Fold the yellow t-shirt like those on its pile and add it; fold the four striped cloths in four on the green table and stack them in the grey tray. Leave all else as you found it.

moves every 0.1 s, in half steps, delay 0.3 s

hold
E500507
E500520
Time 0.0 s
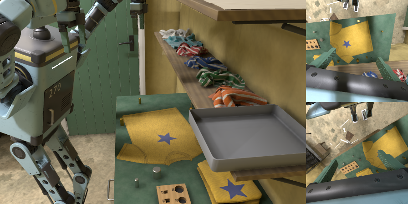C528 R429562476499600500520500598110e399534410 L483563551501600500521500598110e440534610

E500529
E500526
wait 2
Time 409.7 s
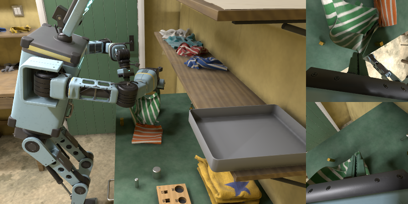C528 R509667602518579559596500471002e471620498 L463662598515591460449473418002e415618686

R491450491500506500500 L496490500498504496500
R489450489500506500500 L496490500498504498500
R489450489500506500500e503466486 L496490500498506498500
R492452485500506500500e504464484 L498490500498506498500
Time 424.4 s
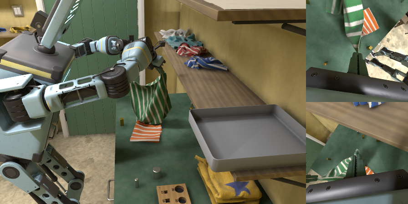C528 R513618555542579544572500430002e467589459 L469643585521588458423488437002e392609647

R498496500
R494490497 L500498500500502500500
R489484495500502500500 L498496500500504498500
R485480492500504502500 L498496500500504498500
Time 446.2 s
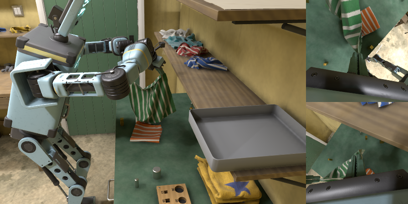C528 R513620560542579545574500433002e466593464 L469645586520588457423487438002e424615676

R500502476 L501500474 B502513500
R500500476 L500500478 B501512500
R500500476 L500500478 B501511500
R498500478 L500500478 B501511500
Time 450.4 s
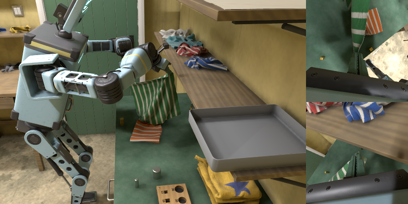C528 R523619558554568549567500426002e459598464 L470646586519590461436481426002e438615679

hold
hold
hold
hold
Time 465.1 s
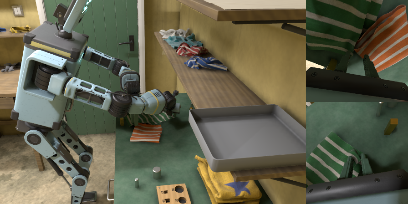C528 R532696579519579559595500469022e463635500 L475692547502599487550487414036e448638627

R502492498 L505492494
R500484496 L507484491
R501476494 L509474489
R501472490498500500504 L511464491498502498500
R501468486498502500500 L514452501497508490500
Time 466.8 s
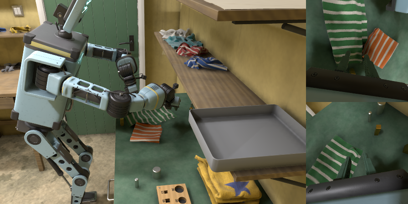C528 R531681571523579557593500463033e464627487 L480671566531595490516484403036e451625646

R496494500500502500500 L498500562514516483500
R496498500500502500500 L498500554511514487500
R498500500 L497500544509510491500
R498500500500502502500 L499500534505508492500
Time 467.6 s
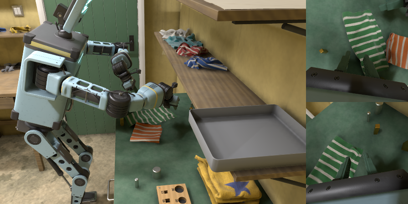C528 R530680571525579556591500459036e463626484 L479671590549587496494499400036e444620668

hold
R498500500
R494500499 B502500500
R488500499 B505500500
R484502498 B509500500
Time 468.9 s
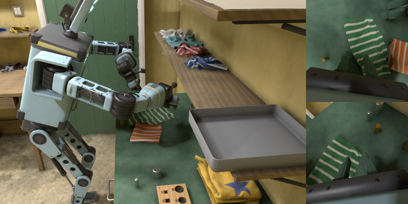C528 R530680571525579556591500459036e469625479 L487671591549587497493500400036e451620670

hold
hold
hold
R500500500500498500500 L504500502500504498500
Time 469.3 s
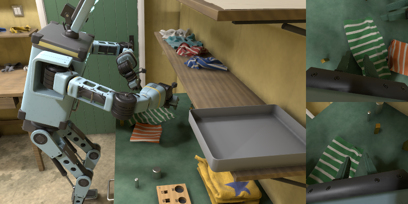C528 R529680571525579556591500459036e470625478 L487671591549587497493500400036e452620670

R500500502502496500500 L505500507498510498500
R502502502502494498500 L511502509498514496500
R502502504502492498500 L517504512498518496500
R502504504504490498500 L523506514497524494500
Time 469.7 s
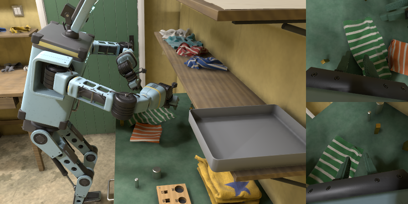C528 R529680571524579556592500460036e470625479 L488671592550586495491500400036e452620670

R501506506504488498500 L526508517497528492500
R501506508504486498500 L528512517497528492500
R503506508504486498503 L531512515497528492500
R503508508504486498500 L533514515497530492500
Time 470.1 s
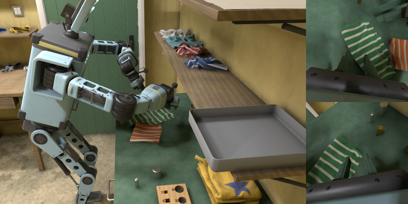C528 R530681571521577560594500466036e470626479 L492672594552584486475499403036e448620676

R503508510504488498500 L533516513495530493500
R503510510504488498500 L533516511495530493500e486492519
R503510510504486498500 L535518512497530492500e491490513
R503512512504484500500 L537518510497528492500e495492508
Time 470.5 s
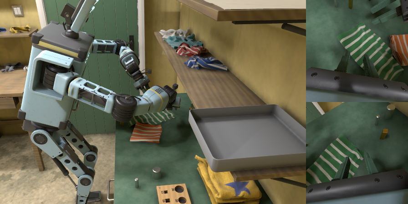C528 R530682573515575564597500477039e470629481 L499675598553580472454499411036e443620684

R503508512504484500500 L537520508495528493500
R501512514502482500500 L539524508494530495500
R502512516502480498500 L541524508494530495500
R502516518502482500500 L541524508494528495500
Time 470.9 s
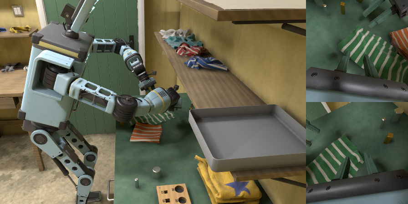C528 R531684576508573568599500488039e470632486 L507679600549577459436500423036e440618686

R502516516502484500500 L540524506494524495500
R502512516502484500500 L538524506494522495500
R501512514502486500500 L534524503496522496500
R501510514502488498500 L528520503496518496500
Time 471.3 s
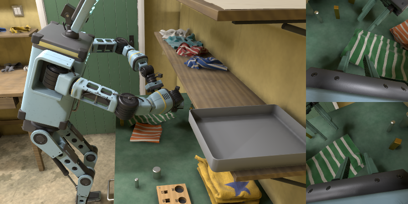C528 R531687580498571570600500502039e471635494 L516684602542573446421499439036e443617684

R499508510502492498500 L520516500496514498500
R499504506502494500500 L512510501498510498500
hold
L502500500
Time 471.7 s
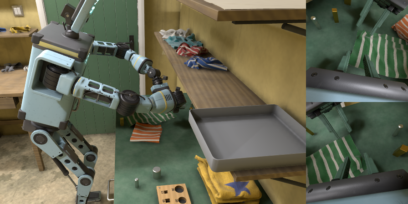C528 R531690583491570571599500512039e471635503 L523689603535570438413500450036e444624680

L500500500
hold
R500502500 L500502500
R502504500 L500504500
R502508500500500502500 L498508500500500502500
R502512500500500504500 L498512500498500504500
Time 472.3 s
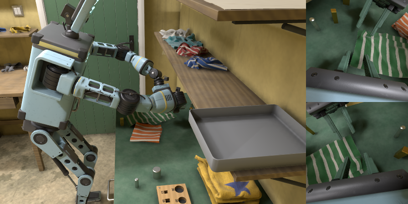C528 R531690583490569571599500514039e471635506 L524690603534569436412500453036e445627678

R502516498498500504500 L498514500498500504500
R504518498498502504500 L498518498497500506500
R504518498 L500518498497500506500
R504516498500500504500 L500516500498500504500
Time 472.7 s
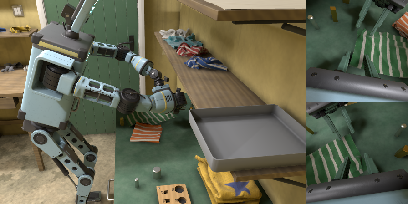C528 R531692583489569571599501514039e471635509 L524691603533569436412499453036e445628678

R504512498 L498512500
R502508500 L500508500500498502500
R500508498498500502500e497492528 L500506500500500502500
Re498492520
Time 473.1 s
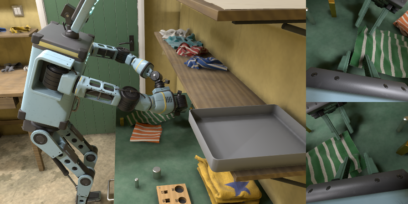C528 R532695583487569571599504513039e471635516 L524695602530569435412494453036e445631676

R500500502500500500500
hold
hold
hold
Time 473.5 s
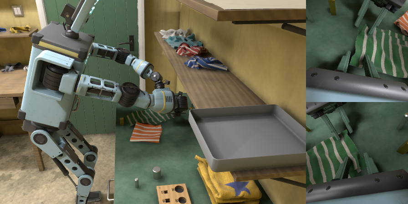C528 R532697583486570570599506514039e470633522 L524696603530569434412493453036e445632675

R500502500 L500504500
R500506500 L500506500
R498506500
R498506500500500500497 L500508500
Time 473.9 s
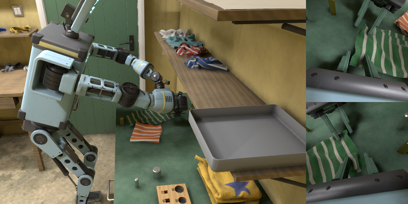C528 R532697583487570571599505514039e470633521 L524696602530569434412493453036e445632675

R498506500500500500496
R498506500
L500506500
hold
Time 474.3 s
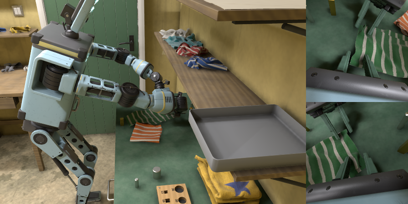C528 R532697583487569571599505513035e470634521 L524696603530569434412494453036e445632675

hold
R498504500498500502503
hold
R500504500500500500500
hold
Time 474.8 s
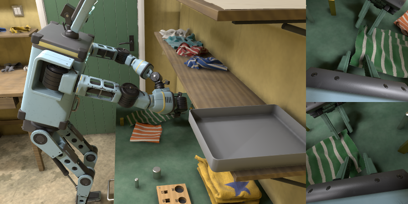C528 R532698583487569571599505513035e470634521 L524696603530569434412494453036e445632675

hold
R498504500500500500495 L498506500500500502497
R496506500
R496506498498500500492 L494506497500500502495
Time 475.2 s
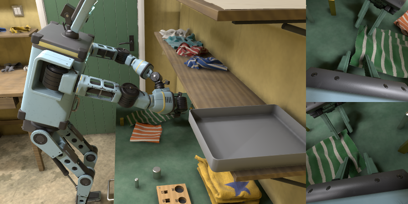C528 R532698583487569571599505513038e470634521 L524696603530569434412494453036e445632675

R496506498
R496508498500500500496 L492506495500500502495
R494506497 L492506495
R494506499498500500495 L492506495502500502495
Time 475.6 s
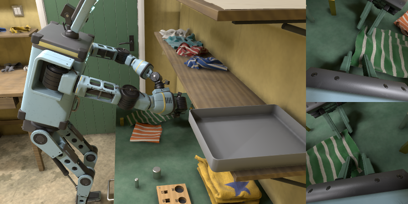C528 R531698583487569571599505513028e470635518 L523696603530569434412494453029e444632676

R494508499 L492506495
R496508500498500500496 L494508497500502502496
R494506497 L494506497
R494508497500500500495 L494506497500500500495
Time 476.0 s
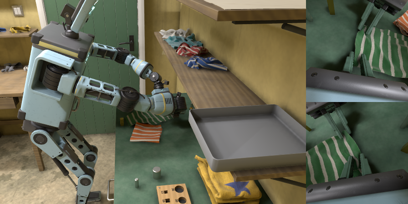C528 R530697583487569571599505513019e470636514 L522696602530569435412494452019e444632676

R492508497 L492506497
R492508499498500500496 L494508499502500500497
R492508499 L494508497
R494508497 L496506500
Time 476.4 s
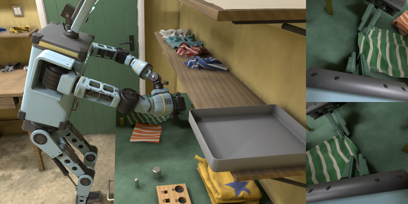C528 R529697582487569571599505513011e470637512 L521696601530569434412493453010e444632676

hold
L498506502502500502495
hold
R496506500
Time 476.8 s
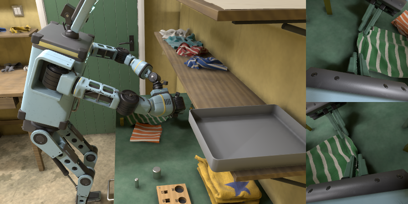C528 R529697582488569571599505513009e470637509 L521696601531569434412494453005e444632677

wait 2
R496508500
R496508500500498502500
hold
R496506500 L498508502
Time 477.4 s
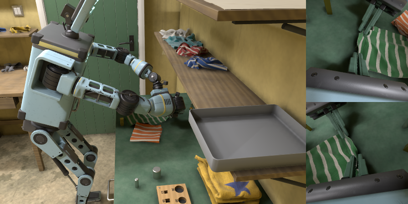C528 R528697582488569571599505513009e470637509 L521696601530569434412494453003e444632677

hold
hold
R498508500
L496506502
hold
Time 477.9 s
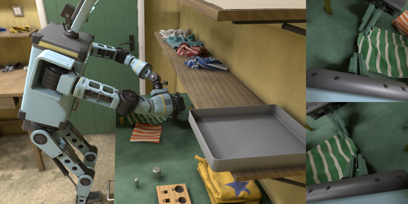C528 R528697582487569571599505513009e470637509 L521696601530569434412494453003e444632677

hold
R496506500 L498508502
hold
hold
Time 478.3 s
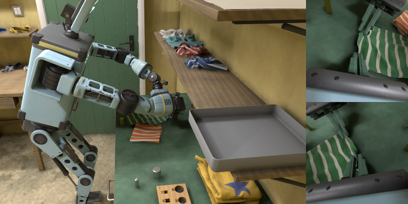C528 R528697582487569571599505514009e470637509 L521696601531569434412494453003e444632677

R498508500 L498506502
hold
hold
L498508502
R498506500
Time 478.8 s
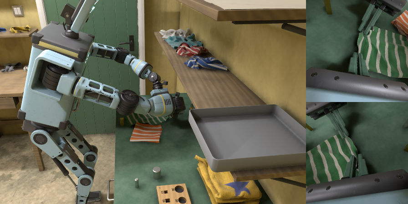C528 R528697582487569571599505513009e470637509 L521696601530569434412494453003e444632677

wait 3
R498508500 L498506502
hold
hold
L498508500
R498506500
hold
hold
R498508500 L498506502
hold
hold
L498508500
R498506500
hold
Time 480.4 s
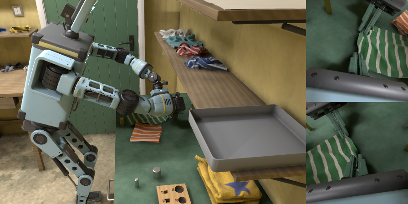C528 R528697582487569571599505513009e470637509 L521696601530569434412494453003e444632677

R498508500
hold
L498506502
hold
hold
R498506500 L498508500
hold
hold
R498508500
L498506502
hold
hold
R498506500
hold
R498504500 L498502502
R498502500
R498500500 L500500500
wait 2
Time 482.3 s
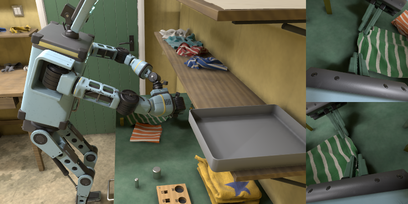C528 R528697582487569571599505514009e470637509 L520696601530569434412493453003e444631677

R496496498 L498496500
R494492497500500498500 L496492500500500498500
R494488495500500498495 L494488497
R492482495500500498500 L490482495500500496500
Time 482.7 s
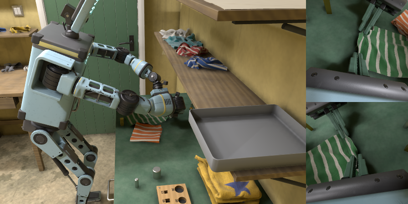C528 R528697582487569571599505514008e470637509 L520696601530570435412493453003e444631677

R490476495502500496500 L488478497501500494500
R486474495502500496500 L488476497501500494500
R488476495502500496500 L488478495
R492480495 L490482497500500496500
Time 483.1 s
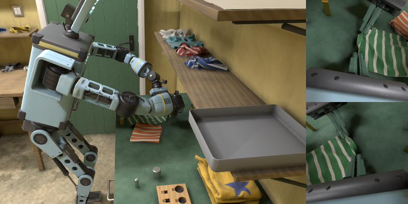C528 R527694582488570571599504514003e470637503 L519693600531569435412495453003e443629679

R492486495 L492486497
R494490497 L494492497500502498500
R498494498500500498500 L498496500
hold
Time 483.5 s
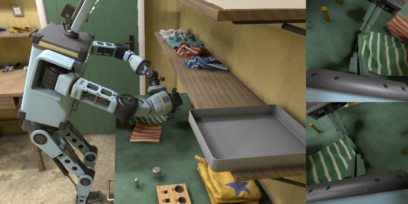C528 R525689580490569572599501514003e470636495 L517688599534568435412499453003e442625682

hold
hold
R494498499 L496496498
R488494497502500500500 L491490493
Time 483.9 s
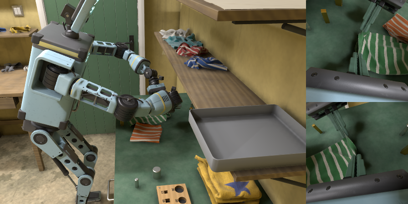C528 R524687580490569572599500514003e470636493 L516687599534568435411500454003e442624683

R483488492 L485486490500498500500
R479484488502500500500 L481482488
R471482485504498500500 L474478483
R465482484 L468476481
R462482482 L464482480502500500500e499472506
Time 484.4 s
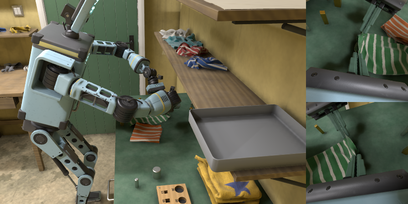C528 R522686579490568572599500513003e469636490 L514685598534568435412500453003e442623683

R460482480500498500500 L464484480502500498500e499474506
R462484480500496498500 L462486478502500498500
R460488482500496498500 L460490480502500498500
R460486482498496496500 L462488480502500496500
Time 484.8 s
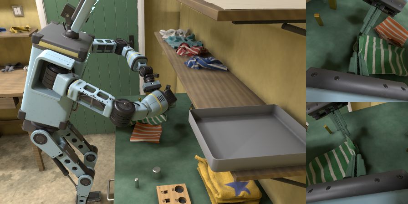C528 R515682576490567573599499514003e467635480 L507681594535568436412500453003e442617685

R458488480 L460492480502500498500
R460490480498496496500 L460494480502500498500
R458494480 L460498480502500498500
R458498480498496496500 L460500480504500496500e496516500
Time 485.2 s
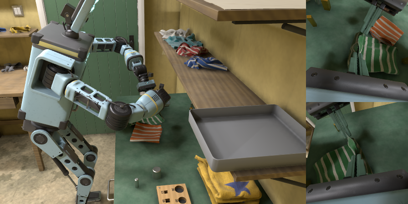C528 R506679571490568573599497517003e464634471 L499678590536569437412503453003e441616687

R460502480498494496500 L460504480504500496500e498518498
R460508482500494496500 L460508480502500496500e496524496
R460514482500496496500 L460516482502500498500
R462516482500496496500 L464518482502500496500
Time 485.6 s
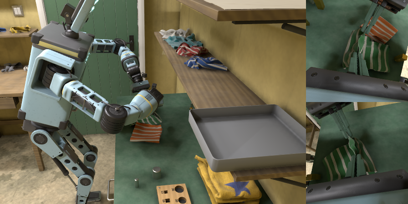C528 R497677567490569572598494519003e460632463 L490677585537570439412505453003e439619687

R464518482500496496500 L464522480504500496500
R466520482500496496500 L464522480
R466520482500496496500 L466524482502500496500
R465522484500494496500e484500480 L467528485502500496500
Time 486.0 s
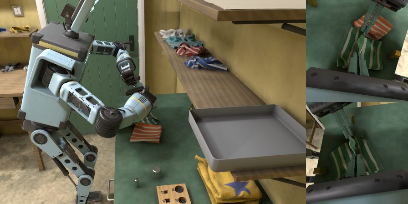C528 R488680563490570571597491522003e456633457 L481680581539570440412509453003e438625686

R469524485 L471532485502500496500
R477524488500496498500 L475530487e495526489
R481520490 L481524490500500498500
R487516493500498498500 L487518493502500498500
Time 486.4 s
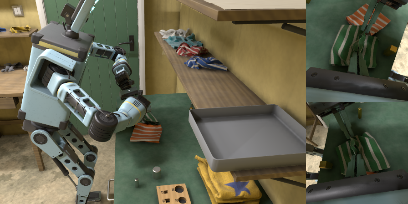C528 R481684559490570571596488525003e452633452 L474686577541570442413512453003e437634684

R490512495 L490516497
R494506497 L494508499
R498502500500500498500
hold
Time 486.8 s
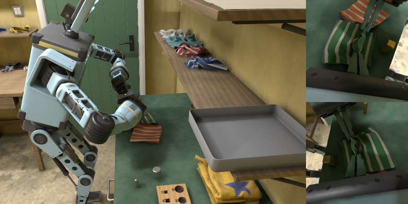C528 R476689557489570571595487527003e449634450 L469691575542570442413514453003e436639682

hold
R500500498500500502510 L500500498498500500510
R498500498500500504507 L498500498498500502507
R494498495500500504500 L494498497498500504500
